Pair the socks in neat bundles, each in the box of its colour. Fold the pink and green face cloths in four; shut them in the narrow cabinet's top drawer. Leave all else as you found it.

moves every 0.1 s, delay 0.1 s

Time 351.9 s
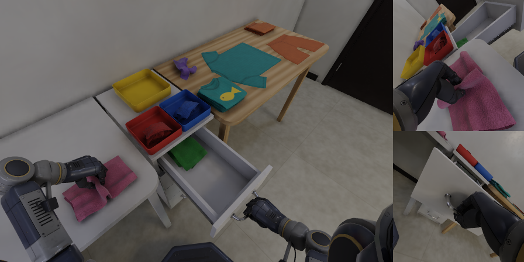C552 R547683297474593528437462568000t515546622i520554626m504544622r488550621l475562609e538622209 L419648314501600503427503431006t515472624i521452625m504450625r488453622l472451609e436634245 E494552

Rt505528485l500501500 Lt504463485
Rt506528484r500496498l500501500
Rl499500500 Lt504462485
Rm501495497l498501500 Lm502512494
Rr501495498
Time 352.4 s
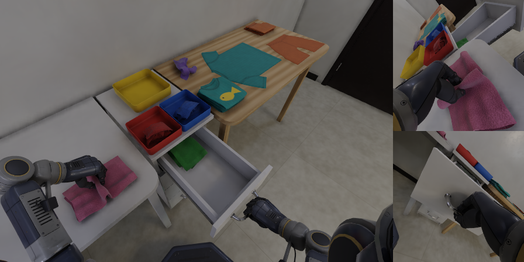C552 R547683297474593528438462568000t516546622i520554626m504545623r488550621l474563609e538622209 L419648314501600502427502432006t515472624i522452625m503451626r488453622l472451609e436634245 E494552

Rl499499500 L500500499t504462484
Rt506528484l500499500 L500494499
L500486499501500499500
Rl500499500 L500477498
Rr500496498 L500474498501500499500
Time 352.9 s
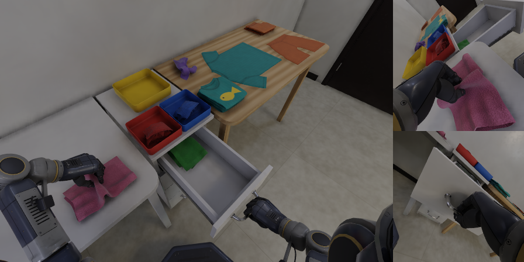C552 R548683297474593528438462568000t516546622i520554626m504544623r489550621l473563609e538622208 L419644314502600502427503432005t515471624i522451625m502451626r488453622l472451609e435633246 E494552

L501474499502500498500
Rt507528484l499498500 L502474500502500498500
Rr501495497 L503474499501500498500e486496508
L503475500502499498500e484496505
Rl500498500 L504476500502498498500e484496502
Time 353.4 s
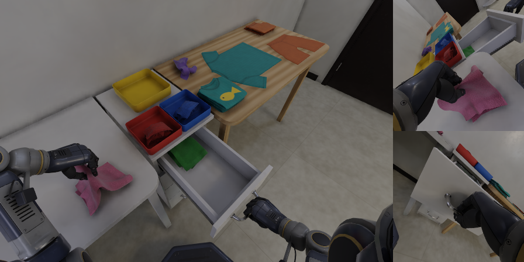C552 R548683297474593528437462568000t516546622i520554626m504544623r488550621l472563609e538622209 L420629314505600505428507432005t515471624i522451625m502451626r488453622l472451609e428631251 E494552

Rr500497498l500497500 L507477500501497498500e487496503
L510478500501496498500e490496504
L510480501501496499500e491496503
Rl500496499 L510483501501497499500t505462484e490496501
L508487501501498499500e491497500
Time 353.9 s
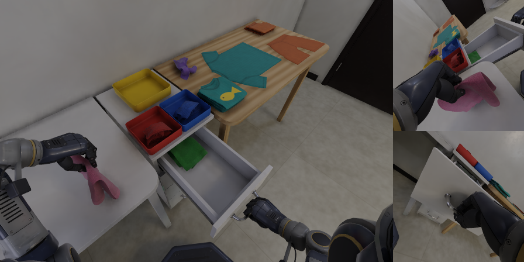C552 R548683297474593528437462568000t516546622i520554626m504544623r488550621l472562610e538622209 L425617315507599508432511427005t515471624i522451625m502451626r488453622l472451609e421629252 E494552

L506491500501498499500e493498500
hold
L501498499
hold
hold
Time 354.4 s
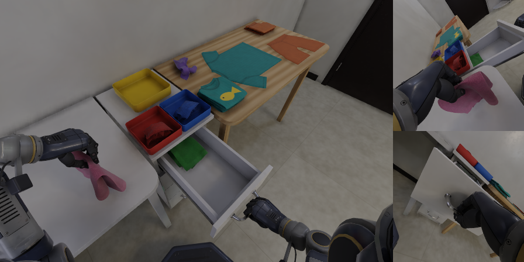C552 R548683297474593528437462568000t516546622i520554626m504544623r488550621l472562610e538622209 L427614316508599509434512426005t515471624i522451625m502450626r488453622l472451609e418628253 E494552

hold
hold
hold
Rr500497499
Rt507528484
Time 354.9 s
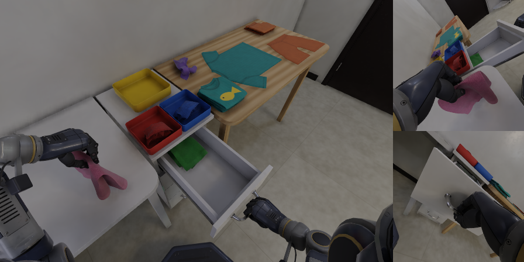C552 R548683297474593528437462568000t516546622i520554626m504544623r488550621l472562610e538622209 L427614316508599509434512426005t515471624i522451625m502450626r488453622l472451609e418628253 E494552

hold
Rr501496498
hold
hold
Rr500497499 L508500501500497500500e500501496
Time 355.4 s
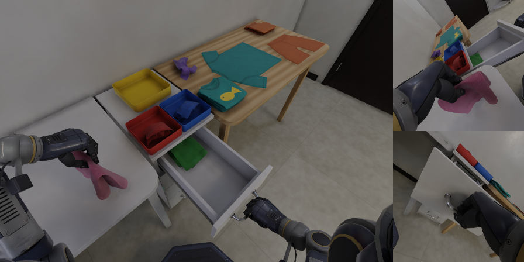C552 R548683297474593528437462568000t516546622i520554626m504544623r488550621l472562610e538622209 L427614316508599509434512426005t515471624i522451625m502450626r488453622l472451609e418628253 E494552

L518500503500495500500e502502494
L528499504500492501500e508503497
Rt508528484r501496498 L535499506500490501500e512505500
L538500507500489500500
L539501506500488500500
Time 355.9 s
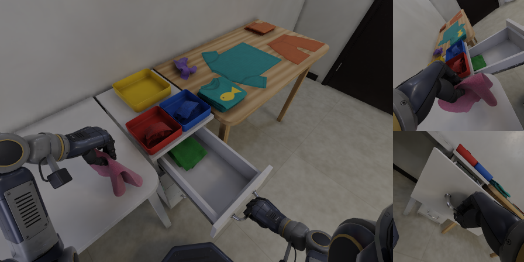C552 R548683297474593528437462568000t516546622i520554626m504544623r488550621l472562610e538622209 L441614319506599509444511418005t514471624i522451625m502450627r488452622l472451609e421629252 E494552

Rr500497499 L539501506500488500500
L538500506500489500500
L538500505500489500500
Rr501496498 L538501505500488500500
Rl501496499 L538503504499487500500
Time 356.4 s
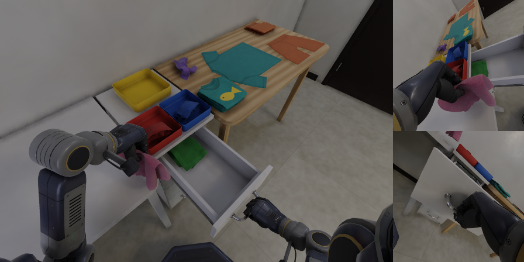C552 R548683297474593528437462568000t516546622i520554626m504544623r488550621l472562610e538622209 L462615322504599510463510407005t513471624i522451625m502450627r488452622l472451609e427630256 E494552

L538504504499486500500
Rr500497499 L538506504499486500500r500501499
Rl500497499 L539508504499486500500
L539510503499486500500
Rr500496498 L538511503499486500500
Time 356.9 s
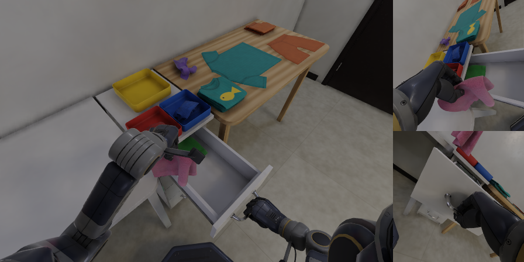C552 R548683297474593528437462568000t517546622i520554626m504544623r488550622l472562609e538622209 L484619325501600508488508401005t512471624i522451625m501450627r487452622l472451609e432627269 E494552

L537512502499486500500t507462484
Rt508528484 L535512502499486499500
Rr501496498 L532513502499486499500
L530514501498486499500
L530516500498486499500
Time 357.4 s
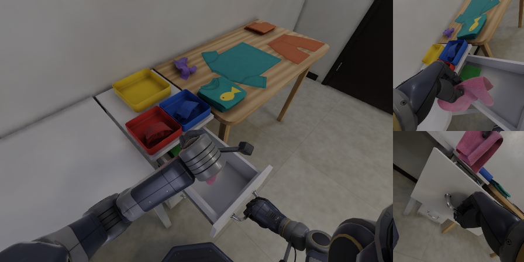C552 R547683296474593528437462568000t517546622i520554626m504544623r488550621l472562609e538622208 L503626326499600505515505401005t511471624i522451625m501450627r487452622l472451609e445623279 E494552

Rl501497499 L529518500498486499500
L526521500498485499500
L523523500498485499500
Rt509528484l500498500 L519525500498486499500
L514527499498487498500
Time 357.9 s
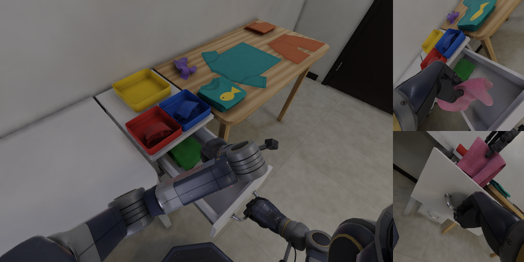C552 R547683296474593528437462568000t517546622i520554626m504544623r488550621l472562609e538622208 L518638327499600501542501409005t510471624i522452625m501450627r487452622l472451609e460619282 E494552

L510527498498490498500
L507526498498493499500
Rl500497499 L503521498499495499500
Rm501496498 L501515499500497499500e500500500
L500507499500498499500
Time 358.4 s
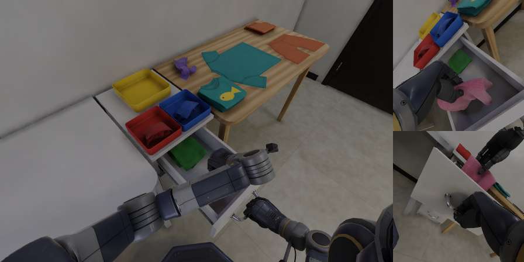C552 R547683296474593528437462568000t517546622i520554626m504544623r488550621l472562609e538622208 L523652326501600497555497417005t510471624i522452625m501450627r487452622l472451609e466619280 E494552

Rm500497498
Rt502528485m499499500l503497499
Rt502528484
Rt502528485m500496498l503498499
Rm500495497l502499500
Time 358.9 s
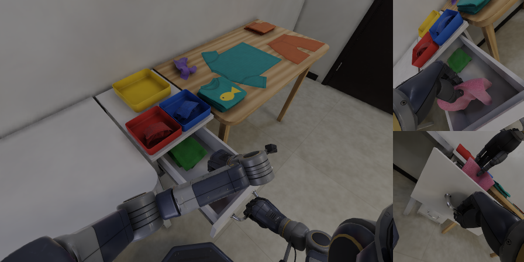C552 R547683296474593528437462568000t516546622i520554626m505545623r488550621l474562609e538622208 L523653326502600497556497417005t510471624i522452625m501450627r487452622l472451609e465619280 E494552

Rl501500500
Rm501495497
Rt504528484m501494496 L499501500
Rm501495497 L497504502499499500500
Rm499500500l500500499 L494507505499498499500
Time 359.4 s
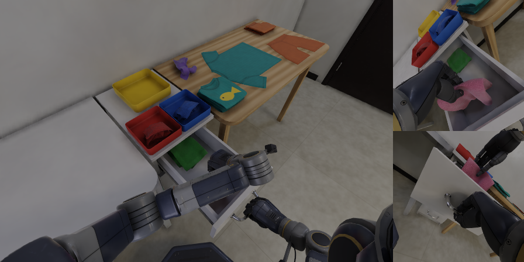C552 R547683297474593528438462568000t517546623i520554626m506545623r488550621l474563609e538621208 L523654327502600497556497417005t510471624i522452625m501450627r487452622l472451609e465619280 E494552

Rm498496497l498500500 L491509508499497499500
Ri499478489 L489510510499497499500
Rm500495497l499500500 L489510512499497499500
Rl501498500 L489509512499497499500
Ri498477489 L488509512499497499500
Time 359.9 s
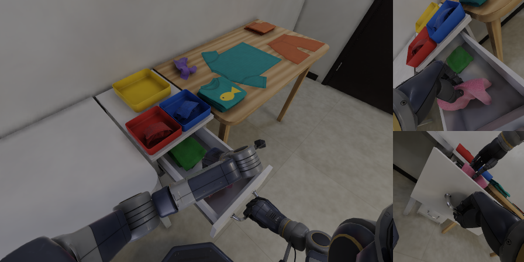C552 R547683296474593528438462568000t516547622i522554626m505545623r488550621l473563609e538621208 L518659332503600495560494421005t509471624i522452625m501450627r487452622l472451609e463620280 E494552

Rm500496498l502498500 L488510511499498499500
L489510510499498499500
Rt504528485 L489510510499498498500
Ri499477489 L491509508499498498500
Rl501499499 L492507506
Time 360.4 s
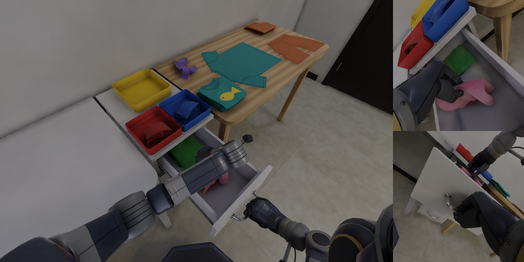C552 R547683296474593528438462568000t516546622i521554626m505545623r488550621l474563609e538621208 L513665339506600493563490423005t509471624i521453625m501450627r487452622l472451609e460620280 E494552

Rt504528484 L494505505
Ri499478489l501500500 L496503503500499500500
Rt505528484 L498501500
Ri499477489l501500500
Ri498477488l499500500
hold
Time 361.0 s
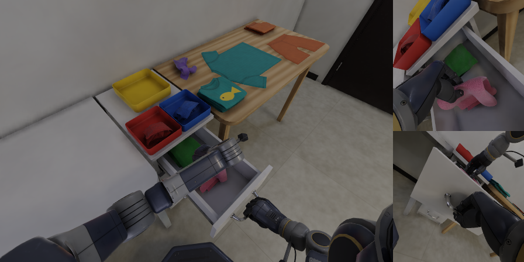C552 R547683296474593528438462568000t517547622i521554626m505545623r488550621l474563609e538621208 L511668341506599492564490424005t509471624i521453625m501450627r487452622l472451609e459620280 E494552

Ri499477489
Rr501495498l500499500
Ri499478489 L498501501
L496504503499500499500
L494507506499499499500
Rt505528484i499477489r500496498l500498500 L492509508499499499500
L491510509499499498500
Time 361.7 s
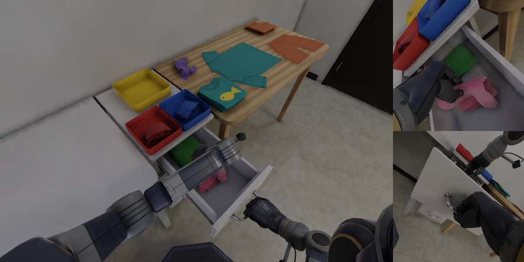C552 R547683296474593528438462568000t516547622i521554626m505545623r489550621l473563609e538621208 L510670342507599491565489424005t509471624i521453625m501450627r487452622l472451609e459620281 E494552

L491511509499499498500
Ri499478489r501495497 L491511509498499498500
Rl501498499 L492511509498499498500
Ri499477489 L492511509498499498500
Ri498477488r500497498 L492511508498498498500
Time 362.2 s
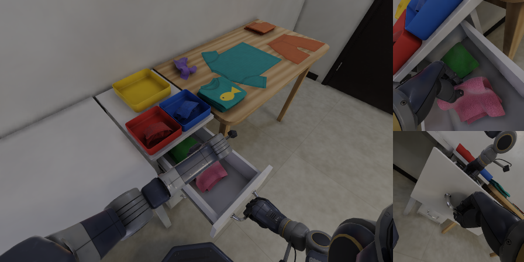C552 R548683296474593528437462568000t517547622i522554626m505545623r489550621l473563609e538621208 L505676348510599488565484426005t509472624i521453625m501450627r487452622l472451609e458620282 E494552

Rt505528484m500497498l500499500 L492510507498499498500
Ri499477489 L493508506499500498500t510461483
Rt503528484i499478489l501499500 L495506505
L497504504499499499500
L498502502
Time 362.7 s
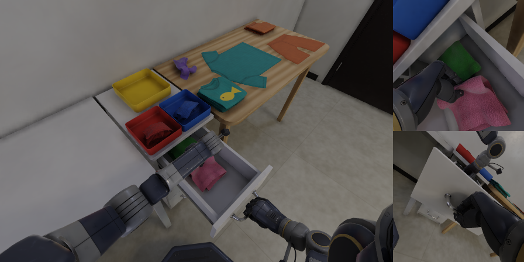C552 R548683296474593528438462568000t516547622i520554626m505545623r488551621l473563609e538621208 L502682352513598485566480427005t509472624i521453625m501450627r487452622l472451609e458619283 E494552

Ri499477489
Rl501499500
hold
Ri500478489 Lt509461484
Ri500478490 L499498499t508468489i498511495m503507496r500496500l499495501
Rl500499499 L499498499501500501500t507489497i500489502m502491499r499484501l498483501
L499498499t506508500i500475501m501480499r499475500l499476500
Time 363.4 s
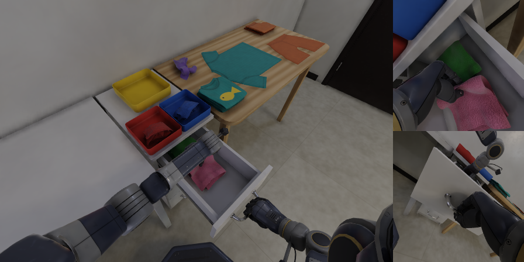C552 R547683296474593528438462568000t516547622i520554626m505545623r488551621l474563609e538621208 L502682353514598485566479428005t509472624i521453625m502450627r487451622l472450610e458618284 E494552

L499498499t505514500i500476500m501480499r500480499l501477499
Rr500497499l501500500 L499497500501500500500t504517500i500481498m502484498r501490499l502486499
L499497499501500501500t501508500i500490499m501490499r501494499l502493499
L499497499501500501500t500501500i500496500m500496500
Rr501496498l499500500
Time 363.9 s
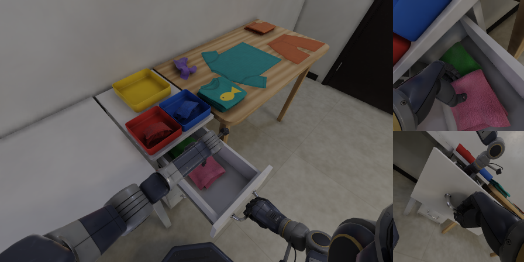C552 R548683296474593528438462568000t516547622i520555626m505545623r488551621l474564609e538621208 L501682353512598486566481427045t516484624i521424625m505425625r487426622l472422610e458618284 E494552

L499498499501500501500i500501500
Ri500477489l498500500 L499497499i500501500
Rm500497499
Rr500497499l499499500 L499498500501500500500
Rl500498500 L499498500
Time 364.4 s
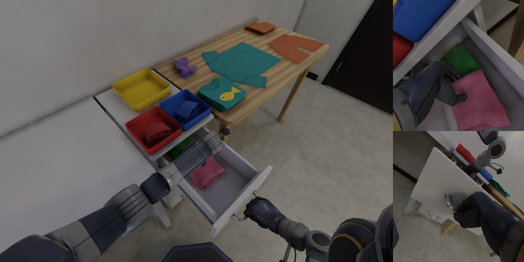C552 R547683296474593528438462568000t516547622i520555626m505545623r489551621l472564609e538621208 L501681353511599487566483427044t515483624i521424625m504423625r487423621l473421609e458618284 E494552

hold
Rr500496498
Rl501498500
L500498499501500501500
Rr501496498 L501489497504500504500
L502477495508501507500
Rl501498499 L504470492509503507500
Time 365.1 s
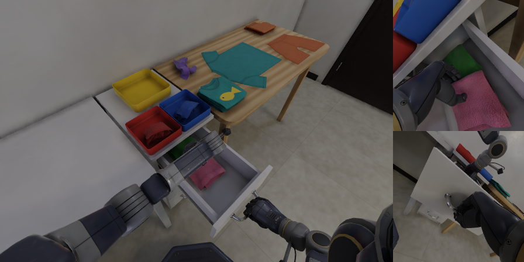C552 R547683296474593528438462568000t516547622i520555626m505545623r488551621l472563609e538621208 L502678353508599491567488427044t515483624i521424625m504423625r487423621l473421609e458618283 E494552

L506468490507505506500
L506469487506506506500e496501499
Rl501499500 L507469486506506505500e495501499
Rr500497499 L505468485505508503500
Rm500497498 L502468485503510502500
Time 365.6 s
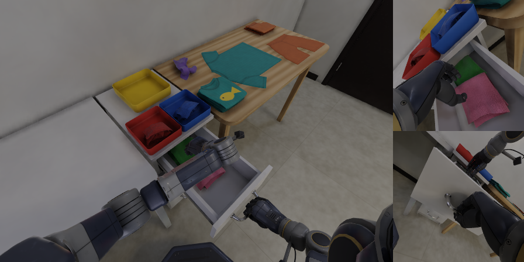C552 R547683296474593528437462568000t516547622i520555626m505545623r488551621l473563609e538621208 L505662348496600505560506420044t515483624i521424625m504424625r487423621l473421609e456620282 E494552

L499469485502511502500
Rr501496498 L499470486502511502500
Rr501495498l501499500 L499480490502508501500
Rr501496498 L499493495
hold
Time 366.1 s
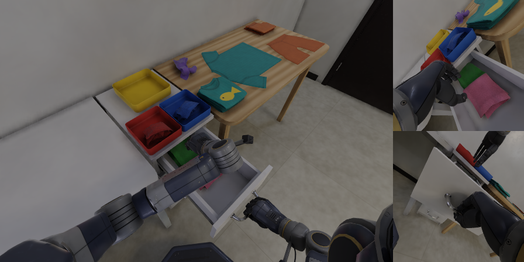C552 R548683296474593528438462568000t516547622i520555626m505545623r488551621l473563609e538621208 L505646341495599511544512411044t515483624i521424625m504424625r487423621l473421609e452622279 E494552

hold
Rr500497498l501498499 L495492496500503500500
L490484491500506500500
Rl501499500 L484477486500510500500
Rl501500500 L479473482500513500500
